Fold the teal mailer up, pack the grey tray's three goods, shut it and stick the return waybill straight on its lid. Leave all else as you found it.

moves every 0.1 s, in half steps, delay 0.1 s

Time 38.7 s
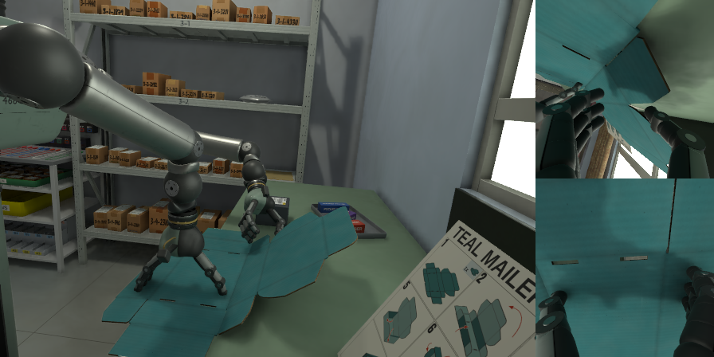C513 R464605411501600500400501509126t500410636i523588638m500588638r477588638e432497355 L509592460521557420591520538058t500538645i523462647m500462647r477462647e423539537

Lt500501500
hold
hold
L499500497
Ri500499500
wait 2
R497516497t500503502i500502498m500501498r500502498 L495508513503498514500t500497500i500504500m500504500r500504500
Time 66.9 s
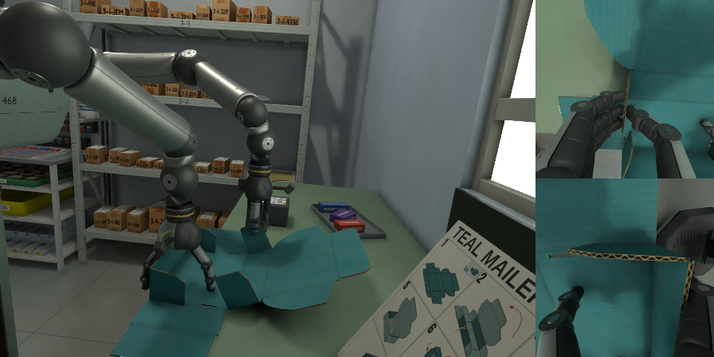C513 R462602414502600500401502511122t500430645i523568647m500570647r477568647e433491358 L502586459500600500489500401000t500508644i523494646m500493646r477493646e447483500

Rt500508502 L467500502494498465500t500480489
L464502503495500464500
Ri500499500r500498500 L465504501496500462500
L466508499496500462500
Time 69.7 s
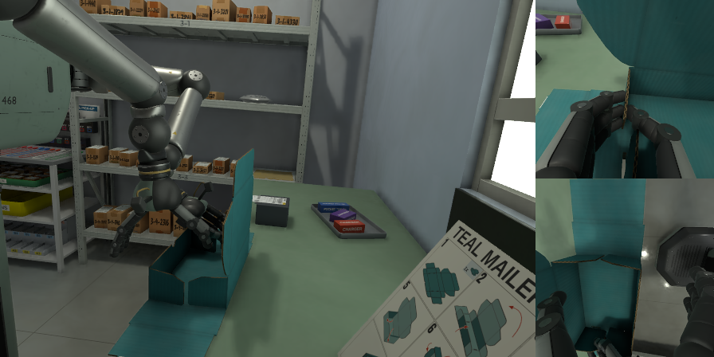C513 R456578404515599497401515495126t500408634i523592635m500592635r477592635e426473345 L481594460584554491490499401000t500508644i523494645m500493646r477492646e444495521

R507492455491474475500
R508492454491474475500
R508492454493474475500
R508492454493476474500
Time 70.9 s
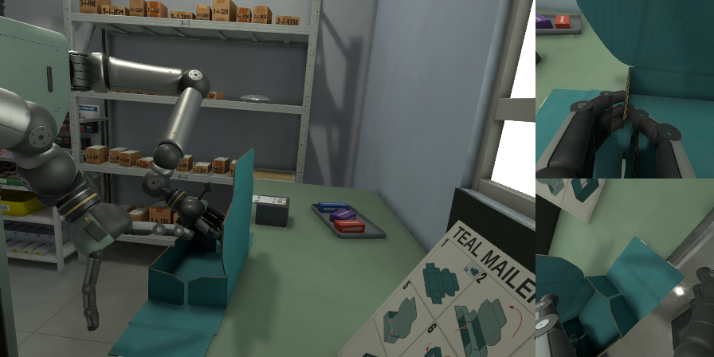C513 R457580374566575503438556445126t500402630i523597632m500597632r477597632e388492304 L481594460584554491490499401000t500508644i523494645m500493646r477492646e444494521

R436568470500502494500e399562473
R435570470500504494500e418552484
R434572465502504494500e444542495
R434572465500502494500e461538500
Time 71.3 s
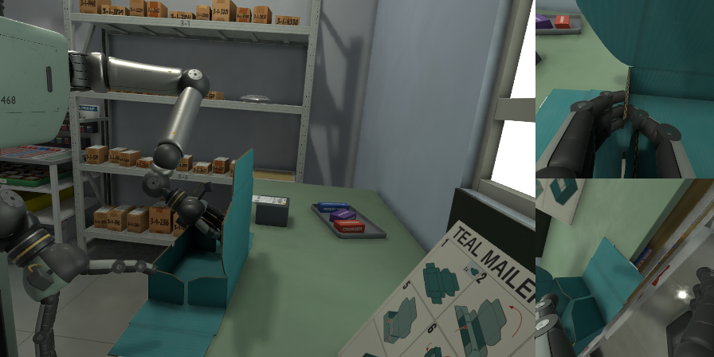C513 R444594365569573502439559446126t500402630i523597632m500597632r477597632e367505297 L481594460584554491490499401000t500508644i523494645m500493646r477492646e445494521

R433572467500502494500e473540504
R433570467501504492500e484540507
R449554476500504494500e491534507
R477526489
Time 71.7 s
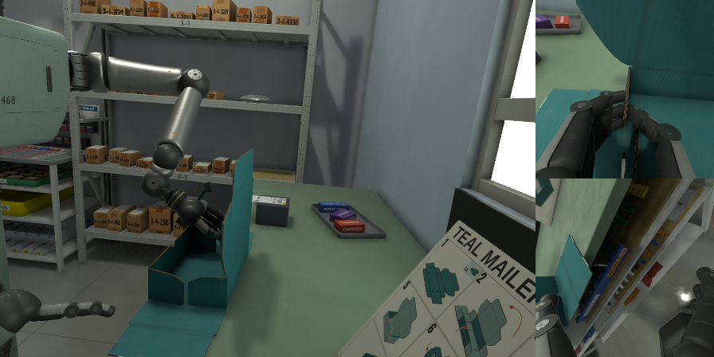C513 R429610357571570501440562449126t500402630i523597632m500597632r477597632e360513298 L481594460584554491490499401000t500508644i523494645m500493646r477492646e445494521

hold
hold
hold
hold
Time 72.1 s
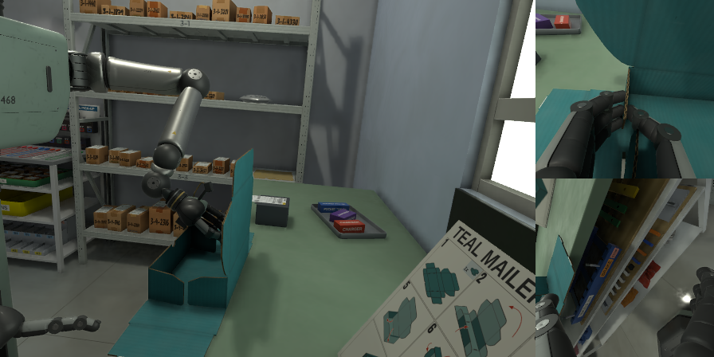C513 R426614355572569500441562449126t500402630i523597632m500597632r477597632e359515298 L481594460584554491490499401000t500508644i523494645m500493646r477492646e445494521

hold
R500498504
hold
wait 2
R500524511501500498500t500506504i500497501m500497501r500497501
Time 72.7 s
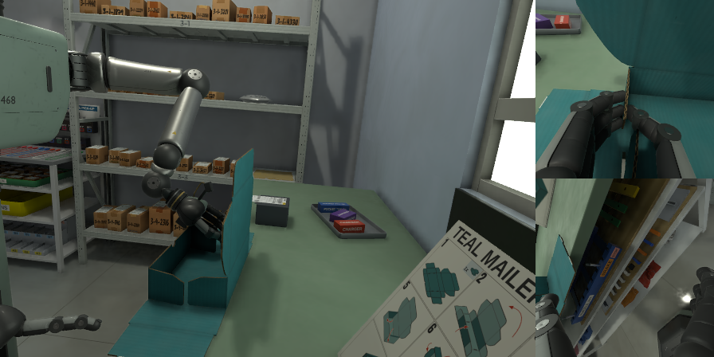C513 R426614356572569500440562449126t500402630i523597632m500597632r477597632e359515298 L481594460584554491490499401000t500508644i523494645m500493646r477492646e445494521

R499548519501502498500t500509507i500493504m500493504r500493504
R500558522t500512509i500490506m500491506r500490506
R506552517t500512508i500489507m500489507r500489507
R522528509t500512508i500489508m500489508r500489508
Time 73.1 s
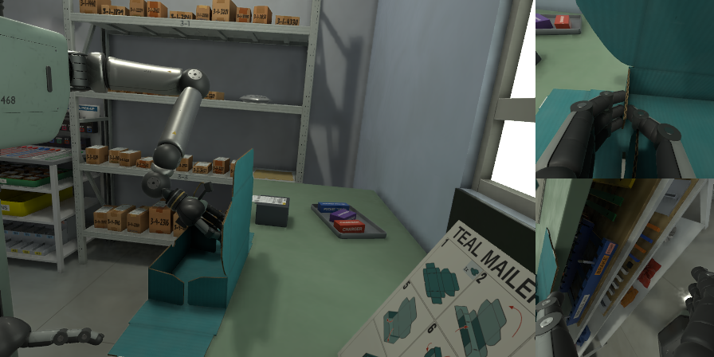C513 R426622359573568500441563450126t500409635i523591636m500591636r477591636e364523302 L481594460584554491490499401000t500508644i523494645m500493646r477492646e444494521

R540504503t500511507i500489507m500488507r500489507
R554492500t500510505i500489506m500488506r500489506
R556488499t500511503i500489504m500488504r500489504
R540478501i500490502m500490502r500489502
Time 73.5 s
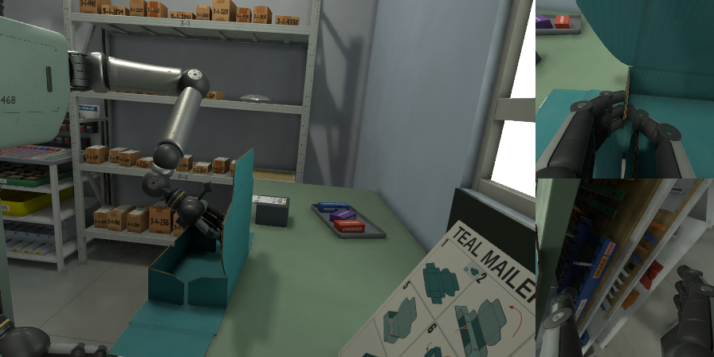C513 R434626360573568499441563450126t500422643i523578644m500577644r477578644e368526304 L481594460584554491490499401000t500508644i523494645m500493646r477492646e444494521

R518468503498498499500i500491501m500491501r500491501
R509454499494492498500t500501500i500491500m500491500r500491500
R511446494491484496500t500501500i500490500m500490500r500491500
R516442493489478496500t500504500i500489500m500490500r500490500e481454482
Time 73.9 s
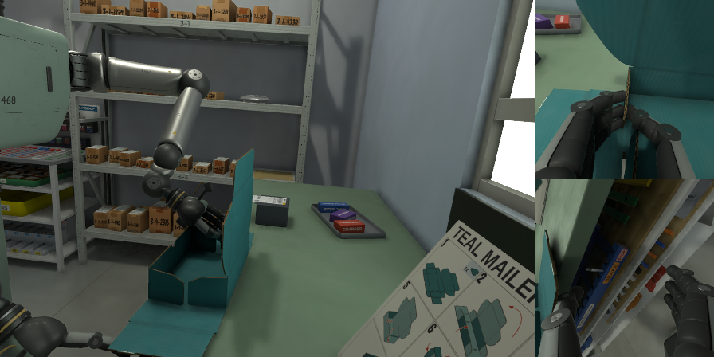C513 R440619359573568500442562447117t500430645i523565647m500564647r477565647e368521302 L481594460584554491490499401000t500508644i523494645m500493646r477492646e444494521

R518444499489476496500t500507500i500489500m500490500r500489500
R519444506489476496500t500510499i500489500m500489500r500489500
R520442510488474493500t500510499i500489500m500489500r500489500
R523442513487472495500t500510499i500489500m500489500r500489500
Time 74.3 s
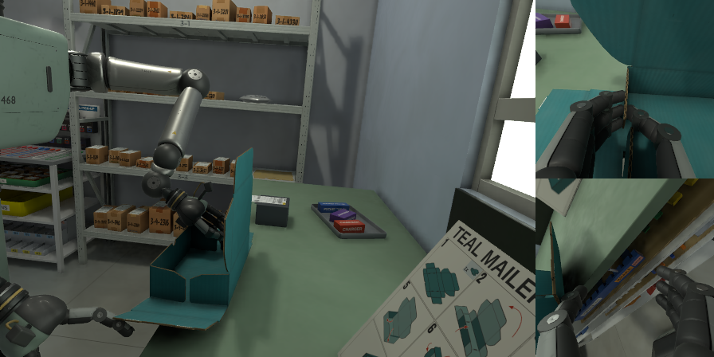C513 R444607359575566507455559433097t500437646i523551646m500552647r477552647e363512298 L481595461583554491490499401000t500508644i523493645m500493646r477493646e444494521

R525442519486472497500t500509499i500489500m500488500r500488500
R528444526486470497500t500509500i500488500m500488500r500488500
R529450531486470497500t500510500i500488500m500488500r500488500
R529452535486472499500t500510500i500488500m500488500r500488500
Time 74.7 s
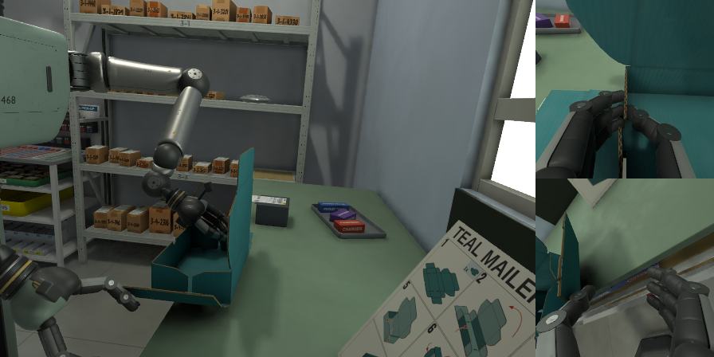C513 R449594363575564517474552419071t500449645i523538647m500538647r477538647e359505296 L481595461583554491490499401000t500508644i523493645m500493646r477494646e444494521

R528456539485472500500t500510500i500490500m500490500r500490500
R527460545484474502500t500510500i500495500m500495500r500495500
R527464545481478503500t500510500i500496500m500497500r500496500
R527470545479482504500t500511500m500498500
